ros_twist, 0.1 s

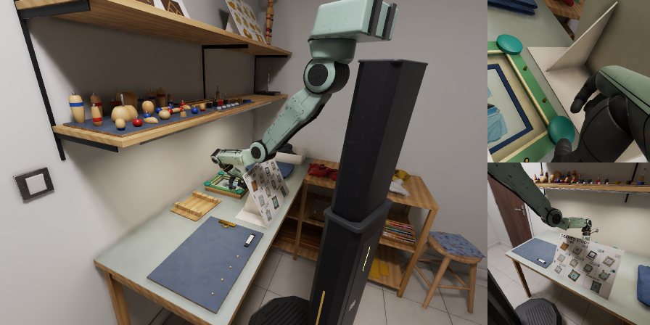R 588 -57 63, -1 -1 -100, -56 -83 2, 29, tips 22 23 130, 23 88 131, 8 53 77, -13 51 69. Base. Camera -362 717 741, 71 -60 -38, -64 -77 3

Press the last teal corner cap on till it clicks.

twist: {linear: {x: -0.033, y: -0.059, z: 0.041}, angular: {x: -0.23, y: 0.16, z: 0.00}}
gripper: {position: 0.035}
thumb: {thumb_x: 0.000, thumb_y: 0.000, thumb_z: 0.000}
index: {index_x: -0.003, index_y: 0.010, index_z: 0.017}
middle: {middle_x: 0.000, middle_y: -0.005, middle_z: 0.028}
ring: {ring_x: 0.000, ring_y: -0.007, ring_z: 0.023}
cmd_vel: {linear: {x: 0.000, y: 0.000}, angular: {z: 0.00}}
